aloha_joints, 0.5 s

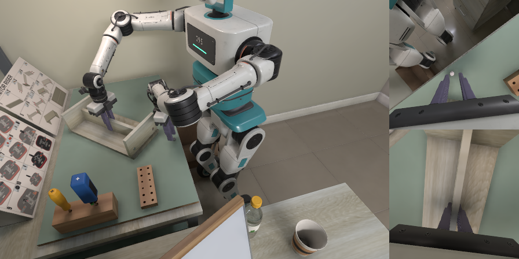R joints 94 27 -124 74 -76 61 99, 540 -204 810, 0 0 -100, -83 -55 0, 16. L joints 87 11 -111 107 86 -72 -125, 312 8 815, -9 4 -100, 67 75 -3, 30. Torso joints 377. Base. Camera 541 703 1534, -33 -65 -69, -88 48 -4
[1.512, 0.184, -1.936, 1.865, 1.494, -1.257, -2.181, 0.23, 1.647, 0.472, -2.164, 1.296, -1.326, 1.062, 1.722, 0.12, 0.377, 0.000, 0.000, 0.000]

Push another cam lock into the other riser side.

[1.507, 0.123, -1.928, 1.808, 1.563, -1.325, -2.166, 0.23, 1.644, 0.478, -2.165, 1.302, -1.330, 1.050, 1.724, 0.00, 0.377, 0.000, 0.000, 0.000]
